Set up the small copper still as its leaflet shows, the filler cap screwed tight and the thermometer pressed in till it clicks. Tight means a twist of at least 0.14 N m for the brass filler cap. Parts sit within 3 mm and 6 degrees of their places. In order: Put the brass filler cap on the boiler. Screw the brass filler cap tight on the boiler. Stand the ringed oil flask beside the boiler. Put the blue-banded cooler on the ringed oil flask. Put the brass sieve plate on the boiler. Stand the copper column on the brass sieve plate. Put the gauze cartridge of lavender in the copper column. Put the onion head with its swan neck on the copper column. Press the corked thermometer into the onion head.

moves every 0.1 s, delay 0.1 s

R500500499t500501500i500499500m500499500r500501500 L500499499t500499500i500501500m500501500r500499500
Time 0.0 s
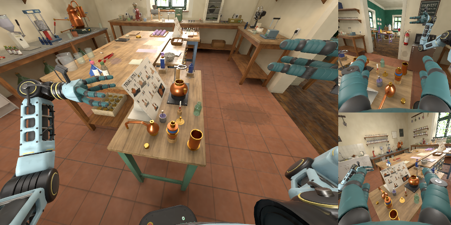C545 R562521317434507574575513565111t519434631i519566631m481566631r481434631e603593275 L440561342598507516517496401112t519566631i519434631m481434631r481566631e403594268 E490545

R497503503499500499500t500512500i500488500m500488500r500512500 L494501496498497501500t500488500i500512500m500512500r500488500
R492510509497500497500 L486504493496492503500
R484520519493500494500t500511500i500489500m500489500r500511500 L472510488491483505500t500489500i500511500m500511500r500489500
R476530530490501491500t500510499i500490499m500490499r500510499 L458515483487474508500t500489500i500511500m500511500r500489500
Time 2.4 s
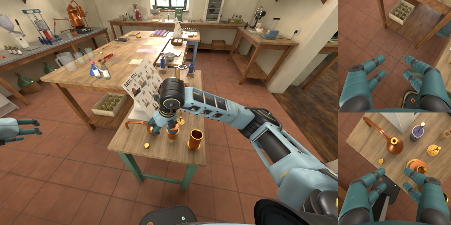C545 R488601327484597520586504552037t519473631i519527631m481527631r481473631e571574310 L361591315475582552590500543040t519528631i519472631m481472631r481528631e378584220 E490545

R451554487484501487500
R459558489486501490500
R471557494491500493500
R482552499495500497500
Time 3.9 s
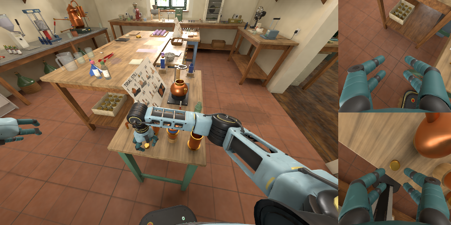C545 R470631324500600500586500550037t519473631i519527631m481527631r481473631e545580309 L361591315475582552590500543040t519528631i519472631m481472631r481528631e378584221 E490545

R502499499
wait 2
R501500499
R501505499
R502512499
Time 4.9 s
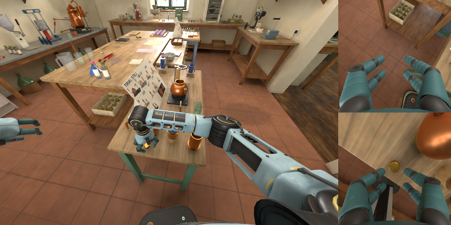C545 R470635324500600500586500550036t519474631i519526631m481526631r481474631e545582309 L361591315475582552590500543040t519528631i519472631m481472631r481528631e378584221 E490545

R501515499t500505500i500495500m500495500r500505500
R501508499501500500500t500505500i500495500m500495500r500505500
Rt500505500i500495500m500495500r500505500
Rt500499500i500499500m500495500r500505500
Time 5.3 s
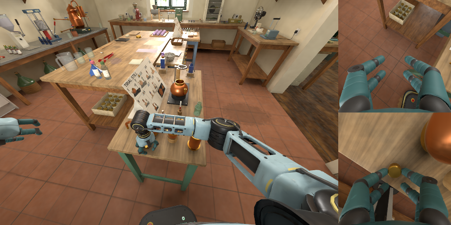C545 R470641324500600499586501550025t519480631i519521631m481520631r481480631e545584308 L361591315475582552590500543040t519528631i519472631m481472631r481528631e378584221 E490545

Rm500495500r500505500 L501499499
Ri500500499m500495500r500505500
Rm500495500r500505500
Rt500501500m500495500r500505500
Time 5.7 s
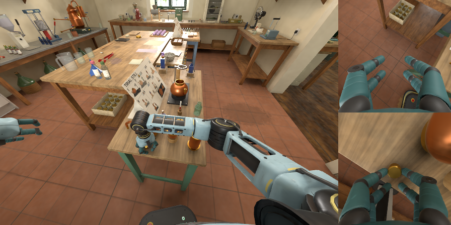C545 R470641324500600500586500550026t519479631i519521632m481515631r481485631e545584308 L361591315475582552590500543040t519528631i519472631m481472631r481528631e378584221 E490545

R501499499m500495500r500505500
Rm500495500r500505500
Rm500495500r500505500
Rt500502500
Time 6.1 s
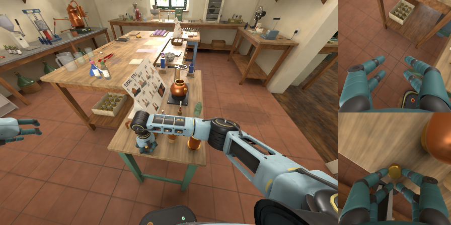C545 R470641324500600500586500550026t519479632i519522631m481509631r481491631e545584308 L361591315475582552590500543040t519528631i519472631m481472631r481528631e378584221 E490545

Rt500506498i500492498m500493497r500507497
Rt500511496i500485495m500487493r500513493
Rt500514494i500479492m500482489r500518489
Rt500512495
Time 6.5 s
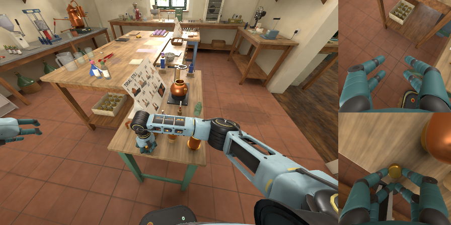C545 R470641324500600500586500550023t519482631i519521631m481506631r481494631e545584308 L361591315475582552590500543040t519528631i519472631m481472631r481528631e378584220 E490545

Rt500512496i500479492
hold
hold
R501498499
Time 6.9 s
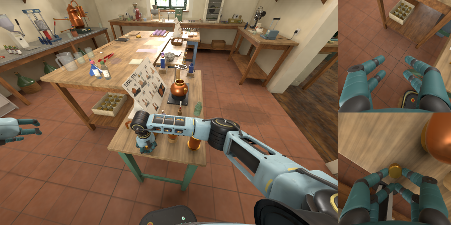C545 R470641324500600500586500550022t519482630i519520631m481505630r481495630e545584308 L361591315475582552590500543040t519528631i519472631m481472631r481528631e378584220 E490545

R501492499
R501485500
R501473500
R501462500
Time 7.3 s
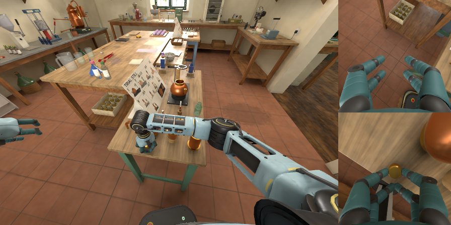C545 R470640324500600500586500550022t519482630i519520631m481505630r481495630e545583308 L361591315475582552590500543040t519528631i519472631m481472631r481528631e378584220 E490545

R502454500e499485506
R501449499e497484506
R501448499
R501447499e496474508
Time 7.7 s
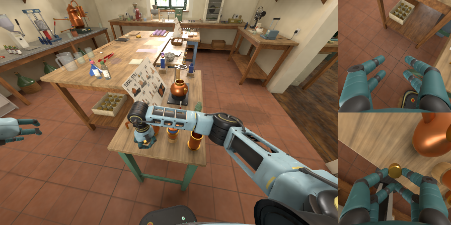C545 R470627324499600500586500550022t519482630i519520631m481505630r481495630e546579310 L361591315475582552590500543040t519528631i519472631m481472631r481528631e378584220 E490545

R501446499e497464510
R502446499e499455511
R502446499e499450510
R502448499e501450507
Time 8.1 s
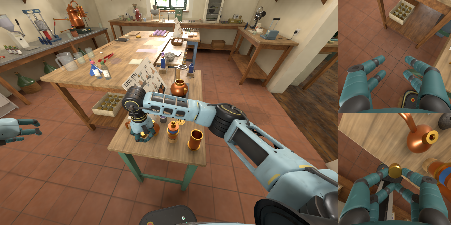C545 R470611324500600500586500550022t519482630i519520631m481505630r481495630e545570313 L361591315475582552590500543040t519528631i519472631m481472631r481528631e378585220 E490545

R501453499e499453505
R501459499
R501473499
R501484499
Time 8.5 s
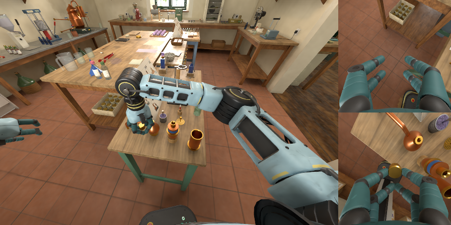C545 R470597324500600500586500550022t519482630i519520631m481505630r481495630e545555315 L361591315475582552590500543040t519528631i519472631m481472631r481528631e378585220 E490545

hold
hold
Rt500508498i500485495m500489495r500511495
Rt500504499i500490497m500494497r500506497
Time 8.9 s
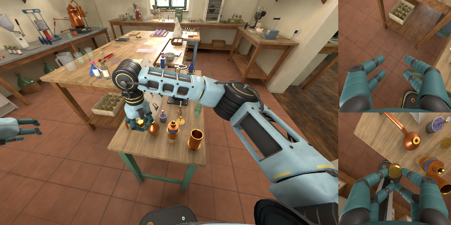C545 R470592324500600500586500550022t519482630i519520631m481505630r481495630e545552314 L361591315475582552590500543040t519528631i519472631m481472631r481528631e378584220 E490545

hold
Rt500505499 B499494504
B497485512
L503498498500500500500 B496473521
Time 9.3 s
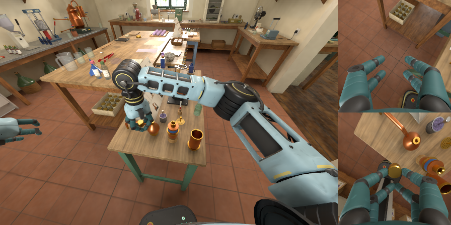C545 R470593324500600500586500550023t519481631i519520631m481506630r481494630e546552314 L361591315475582552590500543040t519528631i519472631m481472631r481528631e379584220 E490545

L505496498 B494462529
Rt500507498i500489496m500492496r500508496 B493451536
Rr500509496 B492444542
Rt500508498m500491496 B491438547
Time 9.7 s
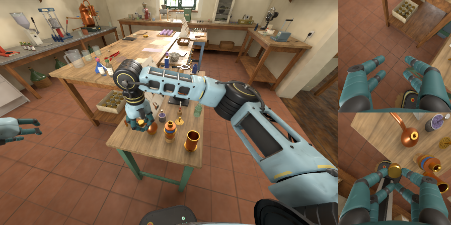C545 R471592324500600500586500550023t519481631i519520631m481506630r481494630e547552315 L362591315475582552590500543040t519528631i519472631m481472631r481528631e379584221 E490545

Ri500488496 B491433551
Rm500490496r500510496 B491431553
B491431553
Rt500508497 B491433551
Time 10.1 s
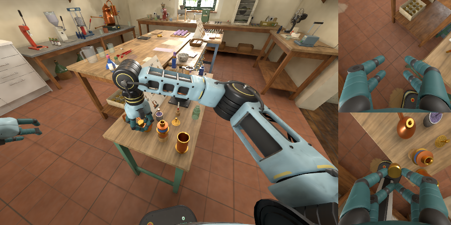C545 R470592324500600500586500550023t519481631i519520631m481506630r481494630e545552315 L361591315476582552590500543040t519528631i519472631m481472631r481528631e378584221 E490545

Rm500490495r500510495 B491436548
B492442543
B492450538
B494459531
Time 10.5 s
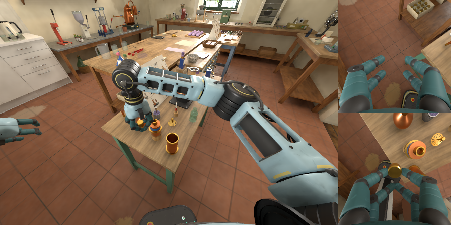C545 R470592324500600500586500550022t519481631i519520631m481506630r481494630e544552315 L361591315475582552590500543040t519528631i519472631m481472631r481528631e378584221 E490545

B495470523
B497481514
B498492507
B500494511
